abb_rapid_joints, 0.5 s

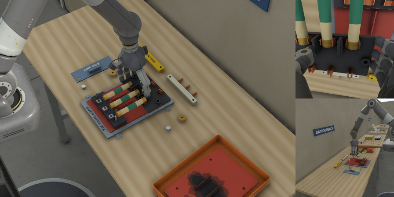R joints -10 34 -2 114 -21 37 -90, 551 36 1007, 2 -12 -99, -15 98 -12, 118, tips 0 -72 177, 30 68 178, 0 69 178, -30 70 178. Torso joints 910. Base. Camera 136 -1093 2293, 25 61 -75, 91 -42 -4
MoveAbsJ [-9.7,33.8,-1.8,114.5,-21.2,36.9,-89.9], vmax, fine, tool0;
g_MoveTo 118.1;
Set_thumb [0.0,-72.4,176.6];
Set_index [30.3,68.5,178.2];
Set_middle [0.0,69.0,178.1];
Set_ring [-30.3,69.6,178.1];
Set_torso [909.9];
Set_base [0.0,0.0,0.0];

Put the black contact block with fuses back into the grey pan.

MoveAbsJ [-17.9,38.1,-1.1,107.1,-22.6,42.3,-82.5], vmax, fine, tool0;
g_MoveTo 103.6;
Set_thumb [0.0,-25.5,173.6];
Set_index [30.3,41.4,178.3];
Set_middle [0.0,41.9,178.1];
Set_ring [-30.3,42.4,178.2];
